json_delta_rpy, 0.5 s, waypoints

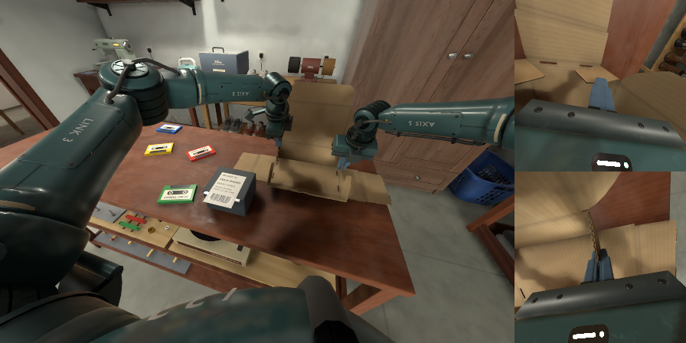R 627 -118 44, 29 2 -96, 5 -100 0, 2. L 638 108 89, 33 -4 -94, 95 2 33, 0. Base. Head 17 41. Camera 108 25 415, 72 22 -66, 29 -96 0

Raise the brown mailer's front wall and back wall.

{"right": {"position": {"x": -0.6, "y": 1.3, "z": -5.8}, "rotation": {"roll": -0.6, "pitch": 0.6, "yaw": 0.1}, "grip": 0.13}, "left": {"position": {"x": 0.6, "y": 1.0, "z": -11.3}, "rotation": {"roll": 0.2, "pitch": 0.2, "yaw": 0.1}, "grip": 0.01}, "base": {"forward": -0.2, "left": -0.1, "turn_left": 0.0}}
